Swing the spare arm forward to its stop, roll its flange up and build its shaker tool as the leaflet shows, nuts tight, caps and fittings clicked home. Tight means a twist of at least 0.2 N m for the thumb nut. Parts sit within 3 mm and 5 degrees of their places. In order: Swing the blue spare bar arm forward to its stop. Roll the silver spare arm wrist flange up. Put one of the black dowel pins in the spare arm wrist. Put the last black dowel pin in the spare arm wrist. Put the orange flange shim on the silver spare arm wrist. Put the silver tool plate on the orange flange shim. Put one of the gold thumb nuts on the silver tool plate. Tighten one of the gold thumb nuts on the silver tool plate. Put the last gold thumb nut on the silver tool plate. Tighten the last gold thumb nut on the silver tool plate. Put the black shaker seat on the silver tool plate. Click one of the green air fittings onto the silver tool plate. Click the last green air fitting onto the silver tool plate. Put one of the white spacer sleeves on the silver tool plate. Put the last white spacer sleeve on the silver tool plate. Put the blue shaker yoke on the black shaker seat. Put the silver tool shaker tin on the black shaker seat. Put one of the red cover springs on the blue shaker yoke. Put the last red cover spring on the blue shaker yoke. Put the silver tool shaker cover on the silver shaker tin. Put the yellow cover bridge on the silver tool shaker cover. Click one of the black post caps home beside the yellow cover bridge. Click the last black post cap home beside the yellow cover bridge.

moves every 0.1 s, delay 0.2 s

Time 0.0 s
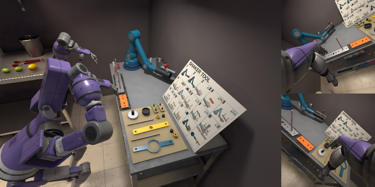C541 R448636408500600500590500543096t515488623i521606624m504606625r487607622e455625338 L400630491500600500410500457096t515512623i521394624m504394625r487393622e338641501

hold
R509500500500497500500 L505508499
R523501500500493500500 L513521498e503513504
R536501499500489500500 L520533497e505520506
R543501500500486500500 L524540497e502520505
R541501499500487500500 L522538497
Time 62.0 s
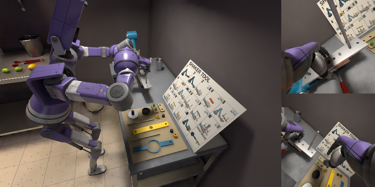C541 R503621441500600500591500541011t515529624i515565625m506543574r490540566e479595358 L499655490500600501403500476073t515497625i523409626m506409626r490459566e423628534

Lm500501499
Lt499504500i498496500m499513497
Lt499509500i495490500m499535481
Lt500513499i494487499m499542462
Lt500512498i494490498m500532458
Li498495498
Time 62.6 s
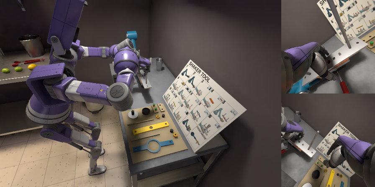C541 R503621441500600500591500541011t515529624i515565625m506543574r490540566e479595358 L499655490500600501403500476070t515503625i520402626m505434615r490459566e423628534

Lt500503499i498498499m501504485
Lm501501493
hold
Lm500500498
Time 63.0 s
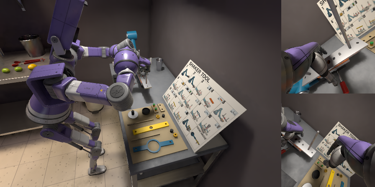C541 R503621441500600500591500541011t515529624i515565625m506543574r490540566e479595358 L499655490500600501403500476071t515512623i516397625m506457577r490459566e423628534

hold
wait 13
R499500483 L492496486500503500500t500491501i499504501
R497500465 L484491471500506500500t500485501i499510501
R496500451e480501455 L478488459500508500500t500484501i500512501e512498492
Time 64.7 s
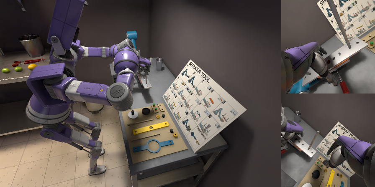C541 R503621441500600500591500541011t515529624i515565625m506543574r490540566e478595356 L499655490500600501403500477071t515512623i516396624m506457574r490459566e423628534

R495499447e474500451 L476488455500508501500t500487500
R495500447e469501451 L480491454500509501500t500487500i500509499
R495500447 L487494451500509500500t500486500i500510499
R495500446 L502503451500509501500t500488500i500511500
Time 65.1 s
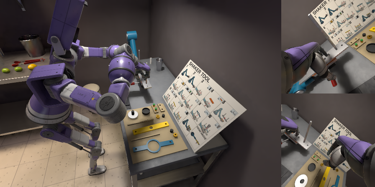C541 R501621420501600501591499541011t515529624i515565625m506543574r490540566e467596336 L489650473500600501401500488046t515494624i515409626m506457574r490459566e429628529

R495500447 L517510453499508501500t500496500i500512500
R496500454 L526515455499508500500t500498500i500505500
R496500466 L529516458500507499500t500499500i500505500
R498500481 L531517459500507500500t500502500i500501500e519501466
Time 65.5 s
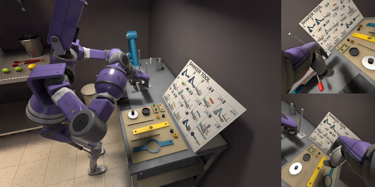C541 R498621398500600501591499541011t515529624i515565625m506543574r490540566e450597319 L492652452499600501400499501027t515482624i515423625m506457574r490459566e440630515

R500500493 L531518459499507500500t501493499i501510499m500500499r500500499e517500466
L532520463499507499500t500499500i500501500m500499500r500501500e514501467
L534523466499507499500t501491499i501508499m500500499r500500499e512502467
L537526468499507499500t499501501i499496501m500500501r500500501
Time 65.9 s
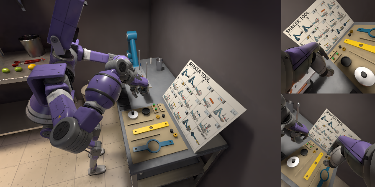C541 R498621391500600500591500541011t515529624i515565625m506543574r490540566e445597315 L504659434499600501401499511022t515480624i516429625m506457574r490459566e447631500

L537527472499507499500
L537529472499507499500e509494464
L534529475499506499500t500502500i500499500e510485465
L525528483499504498500e509485473
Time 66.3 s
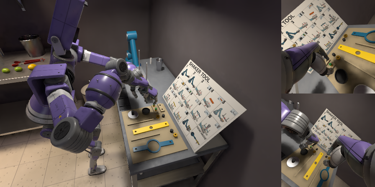C541 R498621391500600500591500541011t515529624i515565625m506543574r490540566e445597316 L519670421498600500402498522022t515479625i515427626m506457574r490460566e452630484

L515526492499502498500e504491484
L507518498e502497493
hold
hold
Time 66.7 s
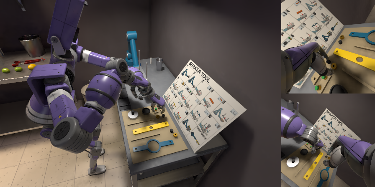C541 R498621391500600500591500541011t515529624i515565625m506543574r490540566e445597316 L528682414499600500404499527024t515480625i515426626m506457575r490460566e454625475

hold
hold
L501510501
L501519501
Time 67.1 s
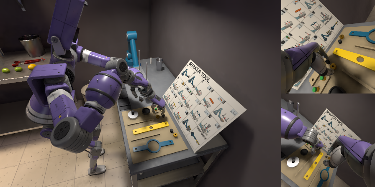C541 R498621391500600500591500541011t515529624i515565625m506543574r490540566e445597316 L529682414500600500404500527024t515480625i515426626m506457575r490460566e454625476

L500522500
L500518499
L500512500
hold
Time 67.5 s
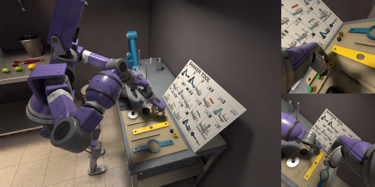C541 R498621391500600500591500541011t515529624i515565625m506543574r490540566e445597316 L529689414500600500404500527024t515480625i515426626m506457575r490460566e452629473

hold
hold
Lt500494500i499506500
hold
Li500506500
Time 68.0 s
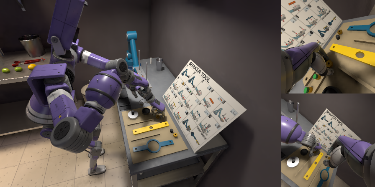C541 R498621391500600500591500541011t515529624i515565625m506543574r490540566e445597316 L529691414500600500404500527024t515480625i515427626m506457575r490460566e452629473

Lt500495500i500507500
Lt500496500i501507500
Lt500495500i500507500
Lt500499500i500504499
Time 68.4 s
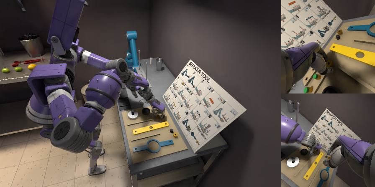C541 R498621391500600500591500541011t515529624i515565625m506543574r490540566e445597316 L529691414500600500404500527013t515473625i515434626m506457575r490460566e452629473

Lt501494498i501507497m500500499r500500499
Lt501490497i502511496m500500497r500500497
Lt501487496i502512496
Lm500500497r500500497
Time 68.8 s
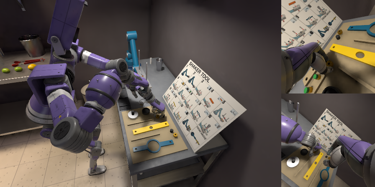C541 R498621391500600500591500541011t515529624i515565625m506543574r490540566e445597316 L529691414500600500404500527011t515473625i515437625m506457574r490460566e452629473

Lm500500497r500500497
Lm500500497
Lm500500497r500500497
hold
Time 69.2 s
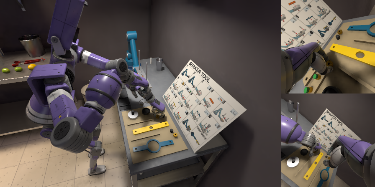C541 R498621391500600500591500541011t515529624i515565625m506543574r490540566e445597316 L529691414500600500404500527010t515472624i515437625m506456570r490459562e452629473

L497491501m500500497r500499497
L492476504501499500500
L483466510500496500500
L470465516500492500500m500500497r500499498e500491540
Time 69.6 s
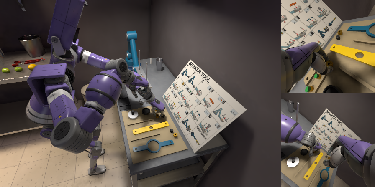C541 R498621391500600500591500541011t515529624i515565625m506543574r490540566e445597316 L527687415500600500404500526011t515472624i515437625m506456567r490459558e453628476

L463468522500490500500e497491543
L462469526500491501500
L465469532500491501500m500499498r500499499
L470470537501491501500
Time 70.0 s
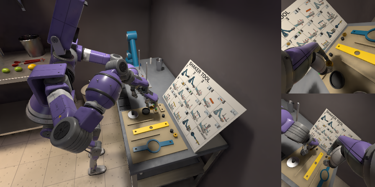C541 R498621391500600501591500541011t515529624i515565625m506543574r490540566e445597316 L514672423501600500401501514010t515472624i515437625m506456564r490458557e452625494

L474471540501492502500
L476471542500493502500e487486538
L476470544500493501500e484485539
L476470544501493501500e483484536
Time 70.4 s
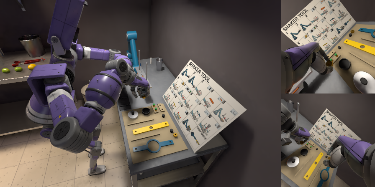C541 R498621391500600501591500541011t515529624i515565625m506543574r490540566e445597316 L502660440501600500400501502011t515472624i515437625m506455562r490457556e447621510

L476472542501493501500e481485533
L476471543500493501500e478484533
L485475543500492501500
L499480545501491501500
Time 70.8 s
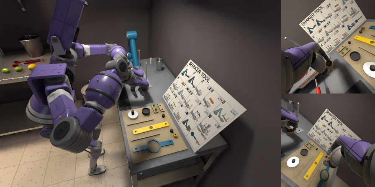C541 R498621391500600501591500541011t515529624i515565625m506543574r490540566e445597315 L492647458501600500400501492011t515472624i515437625m506455562r490457556e438614525

L517491540501492501500
L535504532500492501500
L540514522500494500500
L530520513500496500500e505505494
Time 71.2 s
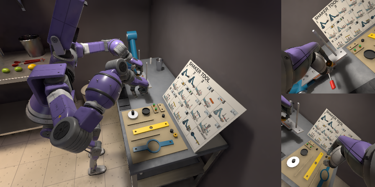C541 R498621391500600500591500541011t515529624i515565625m506543574r490540566e445597316 L498643475500600500402500480011t515472624i515437625m506455562r490457556e433612532

L516517507
L507509503
hold
hold
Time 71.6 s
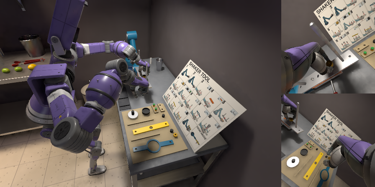C541 R498621391500600500591500541011t515529624i515565625m506543574r490540566e445597316 L507650479499600500403499476011t515472624i515437625m506455562r490457556e434614530

hold
L500502500
L501504500
L501506500
L501508500
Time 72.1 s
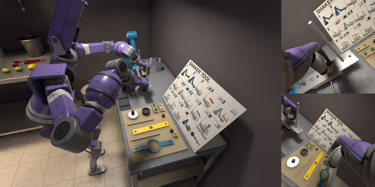C541 R498621391500600500591500541011t515529624i515565625m506543574r490540566e445597316 L507650479500600500403500476011t515472624i515437625m506455562r490457556e434614530

L500509500
L500509500
hold
hold
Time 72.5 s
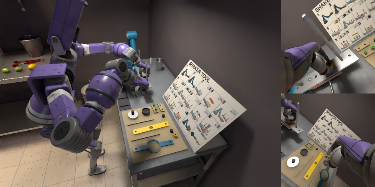C541 R498621391500600500591500541011t515529624i515565625m506543574r490540566e445597316 L507653479500600500403500476011t515472624i515437625m506455562r490457556e434616530

hold
L499505500
hold
L500504501
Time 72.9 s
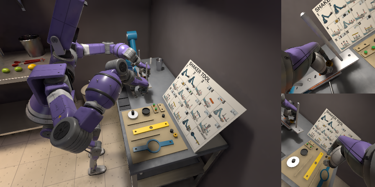C541 R498621391500600500591500541011t515529624i515565625m506543574r490540566e445597316 L507653479500600500403500476011t515472624i515437625m506455562r490457556e434616530

L500503500t502489498
L500502500
L499501500
L498501500
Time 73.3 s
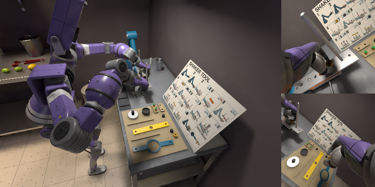C541 R498621391500600500591500541011t515529624i515565625m506543574r490540566e445597316 L507653479500600500403500476011t515472624i515437625m506455562r490457556e434616530

L499501499
L500499501
L500499501
L500501500
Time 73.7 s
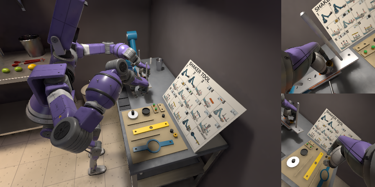C541 R498621391500600500591500541011t515529624i515565625m506543574r490540566e445597316 L507653479500600500403500476011t515472624i515437625m506455562r490457556e434616530

L500503500
L500503500
L500502500
L500502500
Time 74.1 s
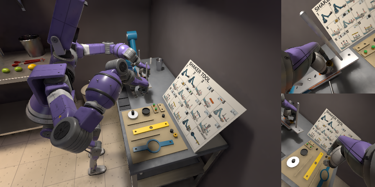C541 R498621391500600500591500541011t515529624i515565625m506543574r490540566e445597316 L507654479500600500403500476011t516472624i515437625m506455562r490457556e434616530

L500503500
L500503500500499499500
L500504500i501510498
L500504500501500500500
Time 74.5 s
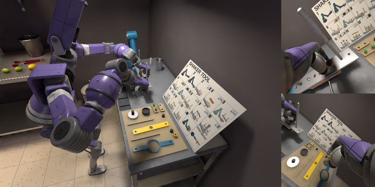C541 R498621391500600500591500541011t515529624i515565625m506543574r490540566e445597316 L507655479500600500403500476011t515472624i515438625m506455562r490457556e433617530

L500505500
hold
L500504500500500500500
hold
